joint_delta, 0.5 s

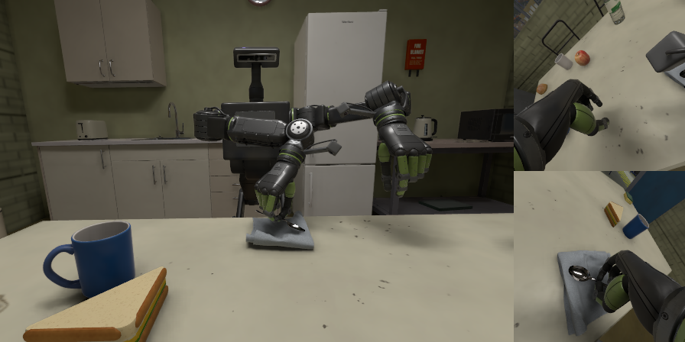R joints 86 -15 -95 55 -125 97 -71, 550 96 777, 0 0 -100, 77 -64 0, 0, tips 17 38 106, 20 52 107, 6 45 64, -10 42 57, -22 42 52. L joints 106 63 -104 98 72 -61 46, 558 340 861, 0 0 -100, -100 -8 0, 15, tips 15 -26 124, 15 -68 126, 7 -44 75, -10 -41 66, -22 -39 59. Torso joints 264. Camera 1056 93 989, -98 -9 -18, -9 100 -2

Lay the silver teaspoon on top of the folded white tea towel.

R494494496490497495502501t501503499i500497499m500500500r500499500l500500500 L500500500500500500500499t500500500i500500500m500500499l500500500
